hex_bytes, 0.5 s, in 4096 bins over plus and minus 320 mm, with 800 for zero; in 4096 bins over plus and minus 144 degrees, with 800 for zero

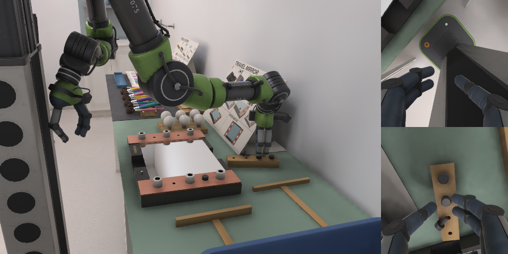R 240 449 942, 0 100 -2, 0 -2 -100, 23, tips 0 -21 146, 12 19 147, -12 19 147. L -320 354 816, 4 100 1, -54 3 -84, 33, tips 0 25 145, 12 -24 147, -12 -24 146. Base. Camera 505, 1 37 93, 100 -3 0

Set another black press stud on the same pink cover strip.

800801833800800800D19800800800800800800800800800800800800800800800BE8800800800800800800800800800800800800
